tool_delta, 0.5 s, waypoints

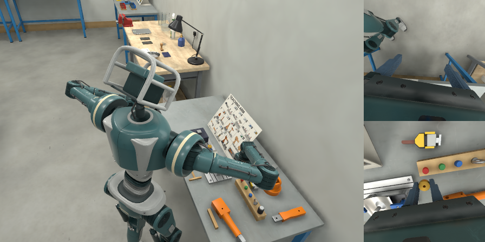R 380 1080 906, 0 100 1, 36 1 -93, 27. L -263 1026 1198, 0 100 0, -17 0 99, 110. Base. Camera 1956, 3 62 78, 100 -5 0

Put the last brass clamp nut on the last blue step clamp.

R462440480501500428473 L500500500
